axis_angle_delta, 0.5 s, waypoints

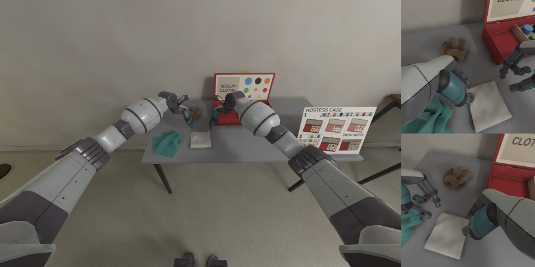R 781 -72 96, -36 43 -83, 92 0 -40, 12, tips 21 35 153, 23 81 155, 9 54 93. L 791 65 91, -36 -45 -82, -91 -1 41, 13, tips 22 -34 153, 23 -82 155, 9 -55 93. Base. Head 0 48. Camera 127 0 733, 67 0 -74, 0 -100 0

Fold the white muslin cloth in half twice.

right position: -2.9 2.9 -0.6; rotation: -0.70 -0.67 0.23 15.5; gripper: 2.5; thumb: 0.0 -0.8 0.0; index: -0.1 0.7 0.0; middle: 0.0 0.0 0.0
left position: -4.6 4.9 2.8; rotation: 0.02 -0.63 -0.78 32.8; gripper: 1.4; thumb: 0.0 -0.1 -0.1; index: 0.0 0.0 0.0; middle: 0.0 0.1 0.0
base: 0.0 0.0 0.0
head: 0.1 0.0
